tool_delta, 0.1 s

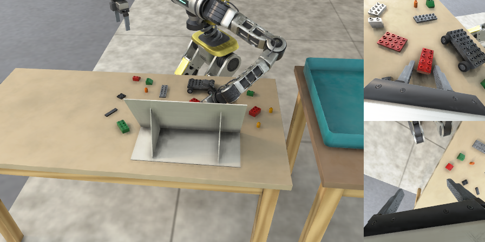R -315 704 1568, 0 100 0, 52 0 -85, 110. L 58 931 1190, -55 66 52, 68 -1 73, 49. Base. Camera 948, -2 65 76, 100 3 0

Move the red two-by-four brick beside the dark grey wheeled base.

R500500500 L500500500500500500510 B500500500
